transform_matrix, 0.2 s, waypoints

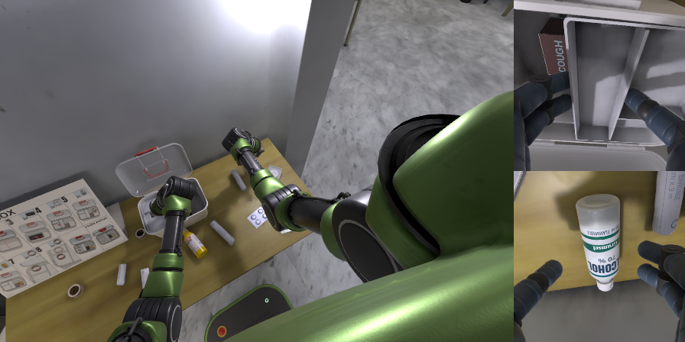R 658 -331 75, 25 -3 -97, 12 99 0, 68, tips 0 -43 145, 12 42 147, -12 43 147. L 585 61 105, 34 0 -94, 3 100 1, 44, tips 0 31 145, 12 -30 146, -12 -30 146. Base. Camera 96 -37 946, 47 -28 -84, -51 -86 0
right matrix: -0.961 0.122 0.247 0.658 0.118 0.993 -0.031 -0.331 -0.249 -0.001 -0.969 0.075; gripper: 0.068; thumb: 0.000 -0.043 0.145; index: 0.012 0.042 0.147; middle: -0.012 0.043 0.147
left matrix: -0.941 0.030 0.338 0.585 0.031 1.000 -0.003 0.061 -0.338 0.008 -0.941 0.105; gripper: 0.044; thumb: 0.000 0.031 0.145; index: 0.012 -0.030 0.146; middle: -0.012 -0.030 0.146
base: 0.000 0.000 0.000

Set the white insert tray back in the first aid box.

right matrix: -0.960 0.121 0.251 0.665 0.117 0.993 -0.031 -0.329 -0.253 0.000 -0.968 0.045; gripper: 0.061; thumb: 0.000 -0.040 0.145; index: 0.012 0.040 0.147; middle: -0.012 0.041 0.147
left matrix: -0.940 0.030 0.339 0.584 0.031 1.000 -0.003 0.062 -0.339 0.008 -0.941 0.111; gripper: 0.054; thumb: 0.000 0.037 0.145; index: 0.012 -0.036 0.146; middle: -0.012 -0.036 0.146
